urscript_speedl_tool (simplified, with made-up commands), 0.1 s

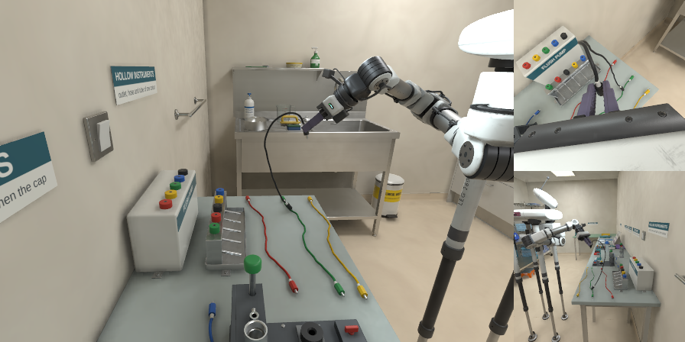R 153 162 823, -64 68 36, 49 -1 87, 14. Base. Camera 1325, 0 35 94, 100 -1 0

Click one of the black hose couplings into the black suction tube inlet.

speedl(in_tool([0.007, -0.133, 0.201, 0.27, 0.25, -0.21]), a=5)
rq_move(253)
set_base([0.000, 0.000, 0.00])
